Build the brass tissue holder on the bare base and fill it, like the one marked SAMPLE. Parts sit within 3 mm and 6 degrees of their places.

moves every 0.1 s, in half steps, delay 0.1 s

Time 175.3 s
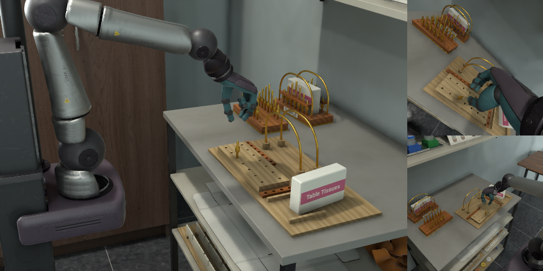C524 R522630573500600500589500546020t516529624i524564625m506564625r490540566l479539560e415556542

hold
R500516497
R500540497
R500576497
R498604499
R500606497
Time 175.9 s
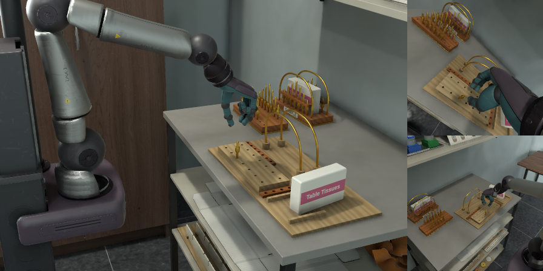C524 R522634573500600500589500546020t516529624i524564625m506564625r490540566l479539560e417555543

R498592496t499505500i500495500m500495500
R500562497
R498536499i500495500m500494500
Rt500504500i500494500m500494500
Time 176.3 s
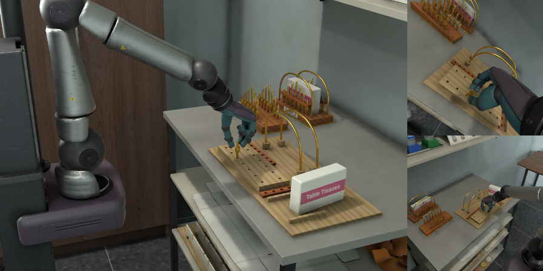C524 R522649572500600500589500546013t515532624i524561626m506560626r490540566l479539560e423555547

R498506499t500504500i500495500m500494500
Rt500504500i500494500m500494500
Rt501503499i499498499m500498499
Rt501508497i499497498m500497497r500500499l500500498
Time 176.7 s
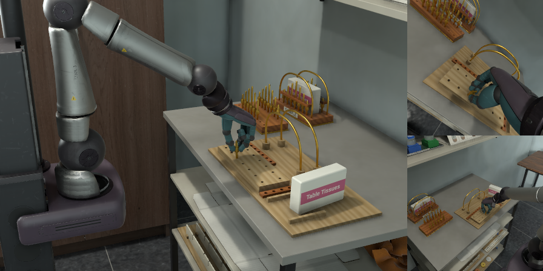C524 R522651572500600500589500546006t515535625i524556626m507555626r490540566l479539560e424555547

Rt501513496i498496498m499496497r500500497
R498496499t501512496i499495498l501500497
R498482499i499494498r500500497
R500464500t501510497r500500497l501501498
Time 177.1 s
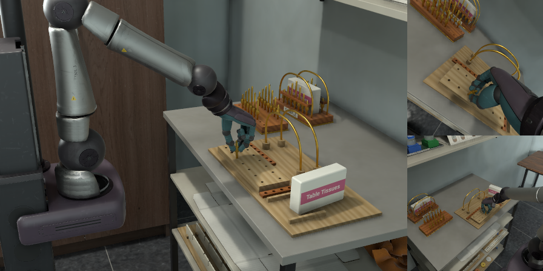C524 R522651572500600500589500546004t515536624i524557626m506555625r490540563l479539557e424555547

R502434507t501509497l500500498
R507412521500502500500r500500497l500500498
R516416551500506500500
R527440582500512500500i498493497r500501497l500501498
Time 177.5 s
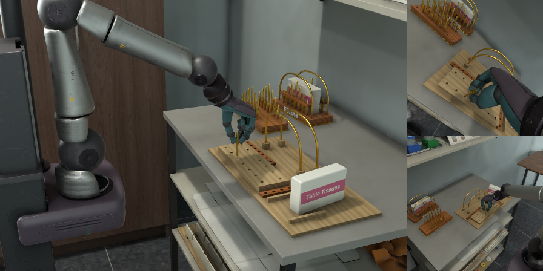C524 R523644573500600500589500546003t515537624i524557626m506554625r490540560l479540555e421555545

R536470609500516500500
R541490626500518500500
R544502633500518500500r499501498l500501498
R543506637501518498500
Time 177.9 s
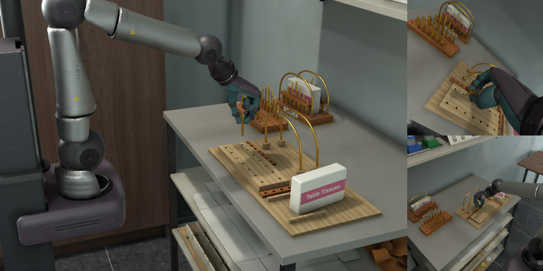C524 R528636588500600500592501539004t515537624i524557625m506554625r490541558l479541553e425555548

R543508637501520498500
R543506637501520498500r500502499
R544506636501520498500
R544506633501518498500e561530598
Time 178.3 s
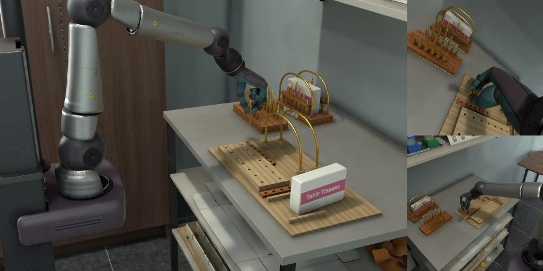C524 R535638609500600499595501530004t515537624i524557625m506554625r490542556l478542551e436556557

R540510628501518498500
R536514617501516498500
R527530592501514498500
R520544562
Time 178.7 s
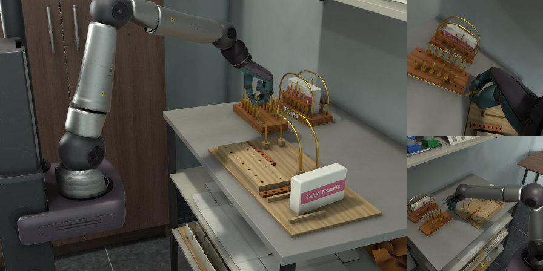C524 R541639630500600499598500520004t515537624i524557625m506554625r490543556l478542551e445561573

R510542533
R505530514500502500500
hold
hold
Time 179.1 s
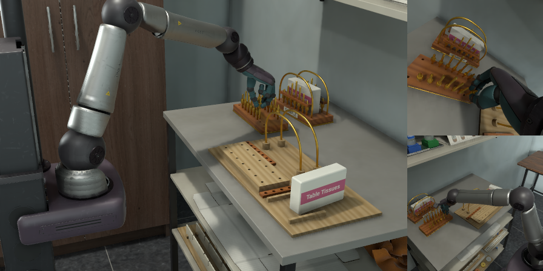C524 R544645638500600500599500517004t515537624i524557625m506554625r490543556l478542551e449565580

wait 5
R498496496
hold
hold
hold
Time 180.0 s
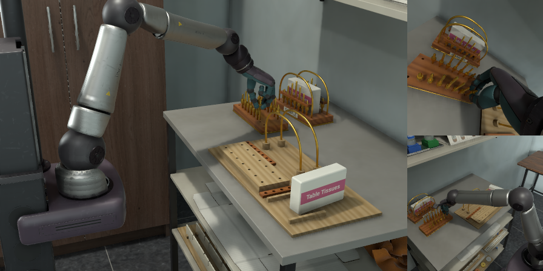C524 R544646638500600499599500516004t515537624i524557625m506554625r490543556l478542551e450566581

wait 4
R500500497503500500500
R502502497506500499500
R502504497
R502506497
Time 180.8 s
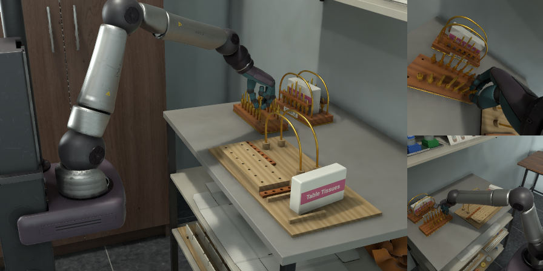C524 R544646638500600501599500516004t515537624i524557625m506554625r490543556l478542551e450565581

R500506497
R500506497
R500504497
R500504497
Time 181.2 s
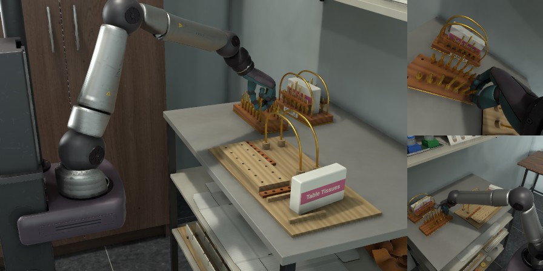C524 R544647638500600502599500516004t515537624i524557625m506554625r490543556l478542551e450566580

hold
hold
R500500497501500498500
hold
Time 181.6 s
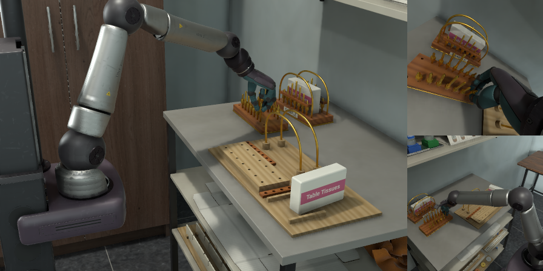C524 R545648638500600502599500516004t515537624i524557625m506554625r490543556l478542551e450566581

hold
hold
R497504498
R497510498
R497518498
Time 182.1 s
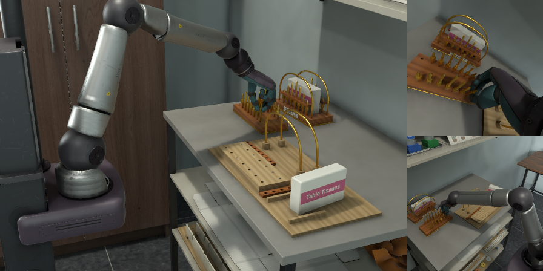C524 R545648638501600502599499516003t515537624i524557625m506554625r490543556l478542551e450566581

R500520497t500507498i499494498m500498499
R500516497t500502499i499498499m500499499
R500510497t500499500i500501500m500501500
Rt500497500i500504500m500503500
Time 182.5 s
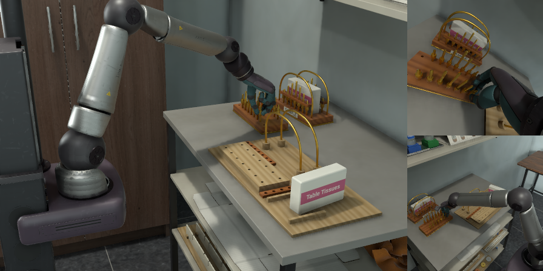C524 R544651638501600502599499516004t514536624i524557625m506555625r490543556l478542551e450566582

R498502499t500495500i500505500m500505500
Rt501493500i500507500m500510500r500498504l501498502
Rt501496500i500505500m500507500r500499503l501498505
Ri500502500r500498507l500499504
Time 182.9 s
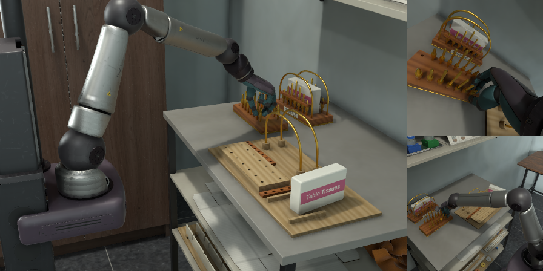C524 R544652638501600502599499516015t514531624i524562625m506560625r490543556l478541551e451566582

Rr500499504l500499503
Rr500500504l500500502
Rm501500500r500500502
Rr500500502l500500502
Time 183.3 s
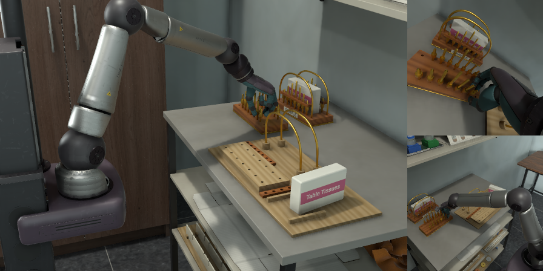C524 R544652638501600502599499516020t515529624i524564625m506564625r490541563l478539556e451566582

Rr500500502
Rr500500502l500500502
R500488497r500499501
R500468497r500499501l501500501
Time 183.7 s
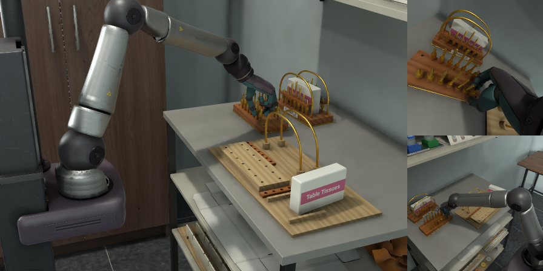C524 R544652638501600502599499516020t515529624i524564625m507564625r490541565l478539558e451566582

R500450497
R500438497
R500446497
R497464498
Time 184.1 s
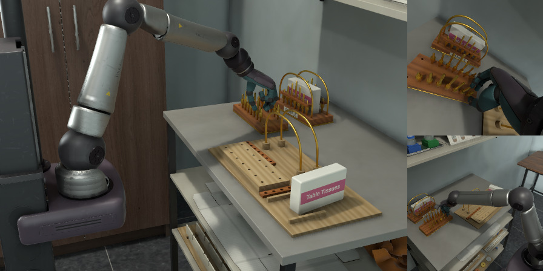C524 R545647638501600502599499516020t515529624i524564625m507564625r490540566l479539559e450565580

R498482499
hold
hold
hold
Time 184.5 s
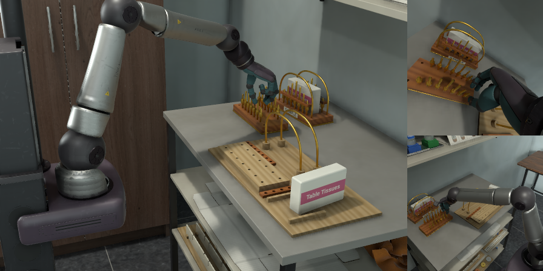C524 R545642638501600502599499516020t515529624i524564625m507564625r490540566l479539559e449565579

hold
Rt500496502i500506502m499497498
Rt499483503i497520503m498485486
Rt500469501i497531501m499480468
Rt500465498i493533497m500486460
Rt501474496i494522495m501494466
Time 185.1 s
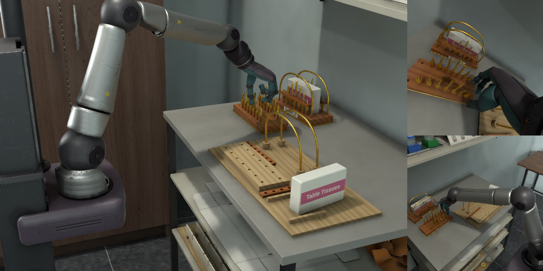C524 R545642638501600502599499516037t514514627i522583628m505549609r490540566l479539559e449565579

Ri495511497m501500482
Rm501500492
hold
hold
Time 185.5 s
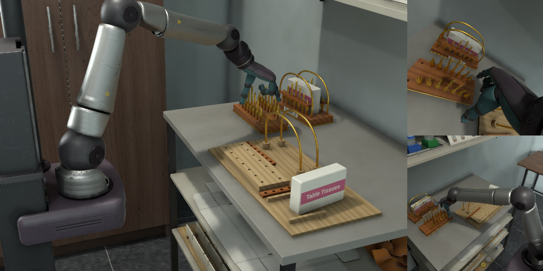C524 R545642638501600502599499516071t515488623i516606624m506544576r490540566l479539559e449565579

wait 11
R498494480499500502500
R495488461499498502500
R492476425499496504500
R490466396499496504500
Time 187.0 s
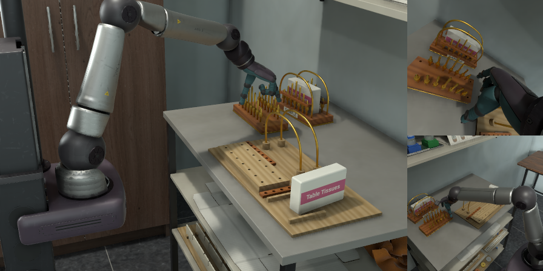C524 R544642635500600502599500517072t515488623i516606624m506544574r490540566l479539559e449564578

R487460373498494506500
R486458362498494506500
R485458359498494506500
R485458359497494508500
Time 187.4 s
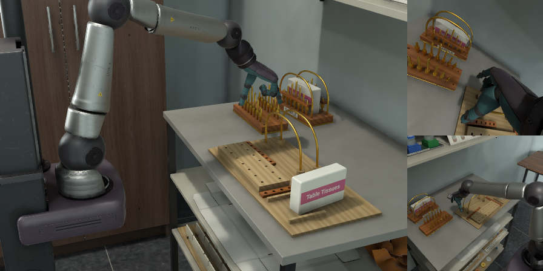C524 R542636616497600501598503520072t515488623i516606624m506544574r490540566l479539559e444559567

R485458357497494508500
R485456357497494508500
R485458357498494506500
R485458357498494506500
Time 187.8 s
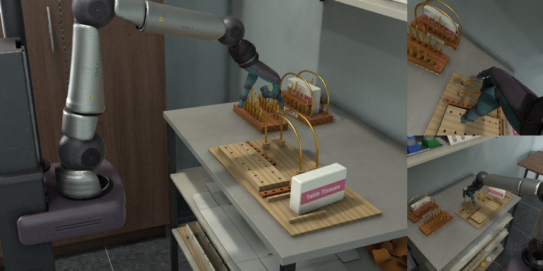C524 R540629594493600499597507523072t515488623i516606624m506544574r490540566l479539559e437556556

R485462357498492506500
R485466357497492508500
R485472357497492508500
R485478354497494508500
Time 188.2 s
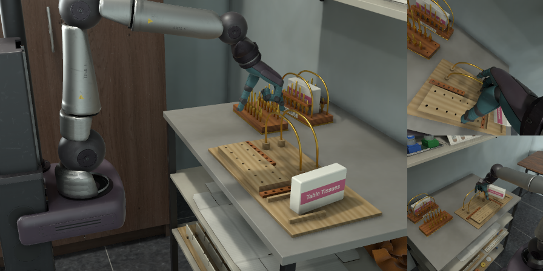C524 R538623569490599497596511527072t515488623i516606624m506544574r490540566l479539559e431555550

R485486354498494506500
R485494354498494506500
R485508357498494506500
R486528362497494508500
